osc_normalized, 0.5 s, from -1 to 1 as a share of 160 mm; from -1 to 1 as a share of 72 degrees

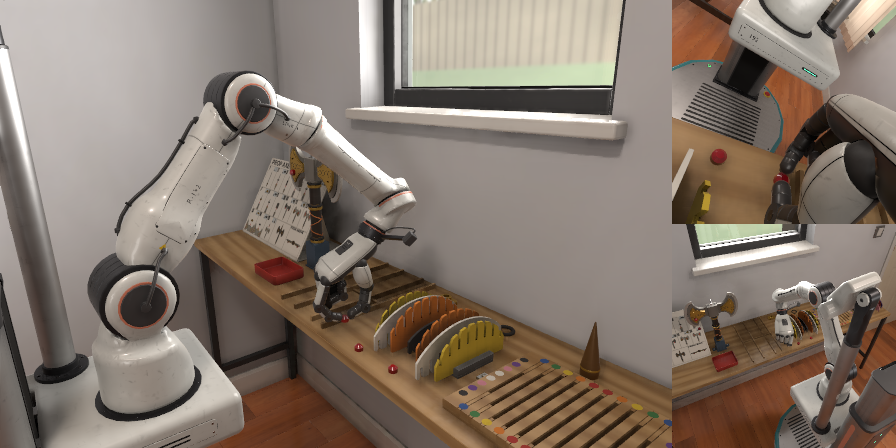R 487 42 31, 1 0 -100, -97 26 -1, 3, tips 24 48 155, 26 81 157, 9 64 89, -14 61 79, -31 60 72. Base. Camera -50 -785 555, 51 81 -29, 84 -55 -4

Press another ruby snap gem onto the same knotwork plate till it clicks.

[0.007, 0.047, 0.037, 0.012, -0.012, -0.010, 1.00, 0.000, 0.000, 0.000, 0.000, 0.000, 0.000, 0.000, 0.000, 0.000, 0.000, 0.000, 0.000, 0.000, 0.000, 0.000, 0.000, 0.000, 0.000]
